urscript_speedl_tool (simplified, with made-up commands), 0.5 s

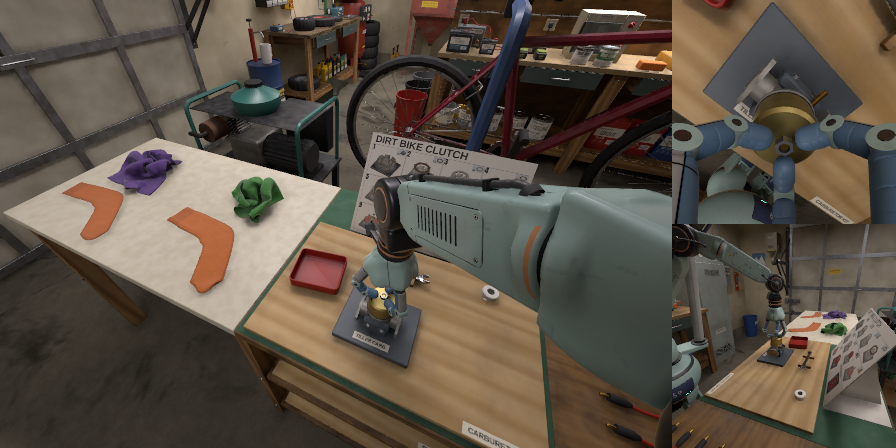R 96 489 299, 0 100 1, 98 0 -19, 21, tips 0 -18 133, 16 9 133, -16 9 132. Base. Camera 615, 0 69 73, 100 0 0

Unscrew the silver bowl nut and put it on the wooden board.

speedl(in_tool([0.000, 0.000, 0.000, 0.00, 0.00, 0.64]), a=5)
rq_move(218)
set_thumb([0.000, 0.000, 0.000])
set_index([0.000, 0.000, 0.000])
set_middle([0.000, 0.000, 0.000])
set_base([0.000, 0.000, 0.000])
